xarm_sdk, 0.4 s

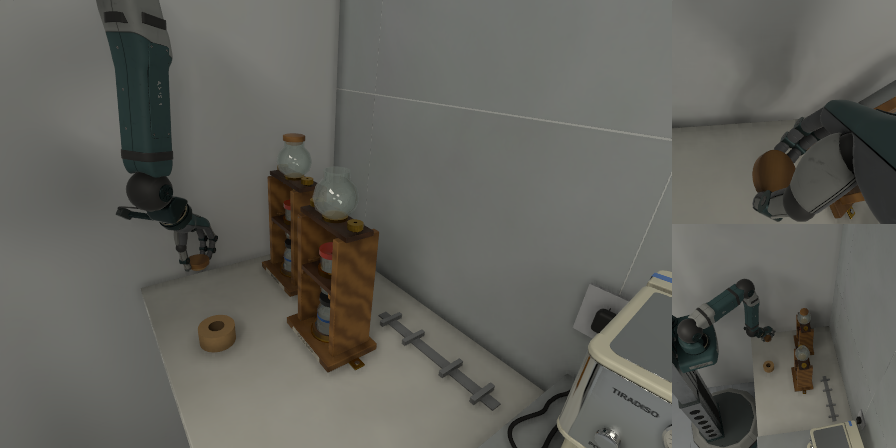R 446 220 103, 1 0 -100, 88 47 1, 45, tips 15 14 124, 21 74 125, 4 74 125. Base. Camera 153 -530 540, 64 65 -41, 72 -69 4
arm.set_servo_cartesian([445.9, 220.3, 102.8, 179.6, 0.0, 117.8])
arm.set_gripper_position(394)
arm.move_thumb(15.4, 14.4, 124.3)
arm.move_index(21.1, 73.6, 125.4)
arm.move_middle(3.9, 74.4, 125.1)
base.move(0.0, 0.0, 0.0)

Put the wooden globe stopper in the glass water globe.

arm.set_servo_cartesian([473.1, 158.2, 177.3, 179.7, 0.2, 109.1])
arm.set_gripper_position(266)
arm.move_thumb(17.3, 38.4, 120.0)
arm.move_index(20.4, 58.5, 122.1)
arm.move_middle(4.4, 65.5, 122.9)
base.move(-0.2, 0.0, 0.0)
